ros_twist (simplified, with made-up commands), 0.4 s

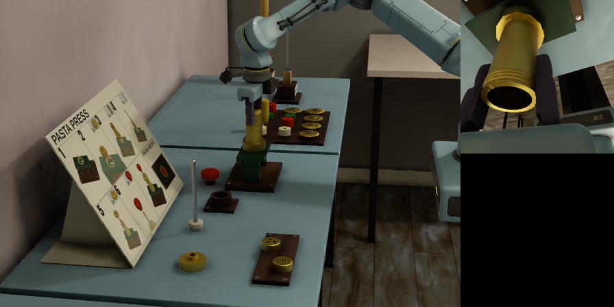R 615 -1 163, 0 0 -100, -21 -98 0, 41. Camera 342 1790 727, 18 -92 -34, -98 -18 -2

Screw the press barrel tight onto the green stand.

twist: {linear: {x: -0.024, y: 0.014, z: 0.001}, angular: {x: 0.00, y: 0.00, z: -1.38}}
gripper: {position: 0.032}
